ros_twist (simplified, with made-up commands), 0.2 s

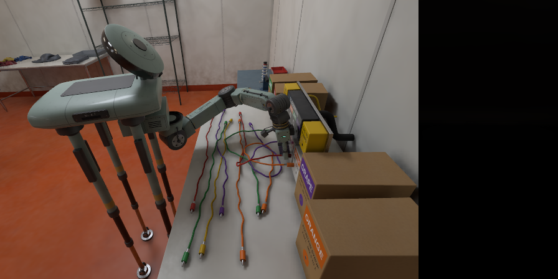R 713 -221 69, 21 -6 -98, -27 -96 0, 28. Base. Camera 302 -917 682, 9 82 -56, 98 -16 -8

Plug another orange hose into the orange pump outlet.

twist: {linear: {x: -0.056, y: -0.005, z: 0.059}, angular: {x: -0.01, y: -0.03, z: -0.15}}
gripper: {position: 0.028}
cmd_vel: {linear: {x: 0.000, y: 0.000}, angular: {z: 0.00}}
